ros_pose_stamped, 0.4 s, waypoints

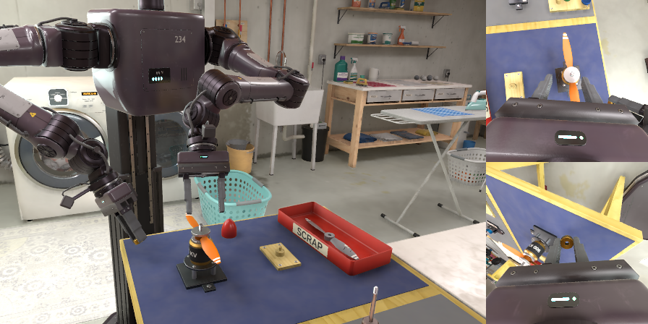R 343 -233 926, 47 27 -84, -88 7 -47, 25. L 462 -133 1010, 47 -30 -83, -54 -84 0, 58. Camera 1066 -602 1366, -69 66 -31, 68 73 3
right_pose: {position: {x: 0.3427, y: -0.2327, z: 0.9261}, orientation: {x: -0.679, y: 0.677, z: -0.075, w: 0.274}}
right_gripper: {position: 0.0247}
left_pose: {position: {x: 0.4619, y: -0.1330, z: 1.0103}, orientation: {x: 0.918, y: -0.271, z: 0.277, w: 0.081}}
left_gripper: {position: 0.0580}

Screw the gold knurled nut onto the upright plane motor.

right_pose: {position: {x: 0.3574, y: -0.2214, z: 0.9683}, orientation: {x: -0.767, y: 0.600, z: -0.064, w: 0.220}}
right_gripper: {position: 0.0000}
left_pose: {position: {x: 0.4030, y: -0.0299, z: 1.0033}, orientation: {x: 0.919, y: -0.280, z: 0.267, w: 0.078}}
